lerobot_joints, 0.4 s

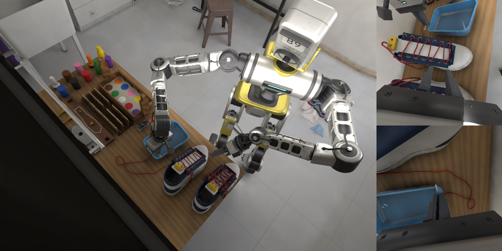R joints 49 70 -52 103 68 -84 -38, 450 -396 860, 19 -8 -98, 90 -39 21, 3. L joints 97 10 -108 111 51 -41 -1, 386 -146 918, 32 -62 -71, -73 33 -61, 28. Torso joints 374. Base. Camera 808 -166 1859, -47 -13 -87, -35 94 5
{"right_j1.pos": 49.1, "right_j2.pos": 69.9, "right_j3.pos": -52.1, "right_j4.pos": 102.5, "right_j5.pos": 67.6, "right_j6.pos": -84.2, "right_j7.pos": -38.1, "right_grip.pos": 3, "left_j1.pos": 96.9, "left_j2.pos": 10.5, "left_j3.pos": -108.1, "left_j4.pos": 111.0, "left_j5.pos": 51.0, "left_j6.pos": -40.7, "left_j7.pos": -0.5, "left_grip.pos": 26, "t1.pos": 373.8, "forward.pos": 0.0, "left.pos": 0.0, "turn_left.pos": 0.0}

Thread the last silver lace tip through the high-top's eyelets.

{"right_j1.pos": 52.6, "right_j2.pos": 62.1, "right_j3.pos": -53.1, "right_j4.pos": 98.9, "right_j5.pos": 64.8, "right_j6.pos": -87.6, "right_j7.pos": -39.8, "right_grip.pos": 0, "left_j1.pos": 96.3, "left_j2.pos": 15.1, "left_j3.pos": -107.9, "left_j4.pos": 114.5, "left_j5.pos": 48.1, "left_j6.pos": -43.4, "left_j7.pos": 2.7, "left_grip.pos": 26, "t1.pos": 373.5, "forward.pos": 0.0, "left.pos": 0.0, "turn_left.pos": -3.6}
